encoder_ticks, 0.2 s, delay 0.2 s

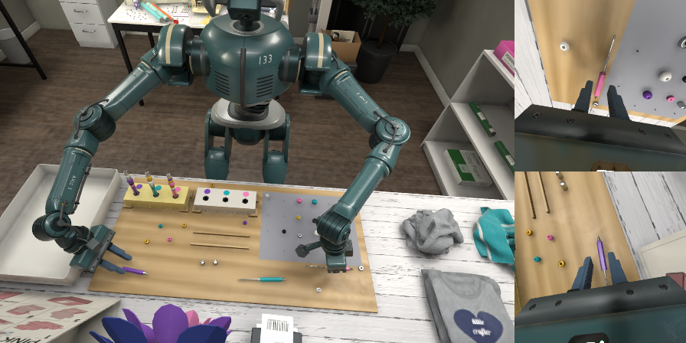R joints 69 38 -75 43 -67 76 -88, 598 -290 854, 6 56 -82, 99 -11 0, 28. L joints 79 38 -94 74 -107 86 -51, 548 301 850, 0 25 -97, -100 -1 0, 28. Torso joints 394. Base. Camera 886 74 1647, -64 -2 -77, -6 100 3
2836,2486,1196,2539,1283,2911,1050,28,2950,2483,974,2885,835,3026,1463,28,394,0,0,2048

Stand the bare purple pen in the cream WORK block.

2836,2486,1196,2540,1283,2911,1050,28,2922,2477,965,2873,817,2990,1464,28,394,0,0,2048
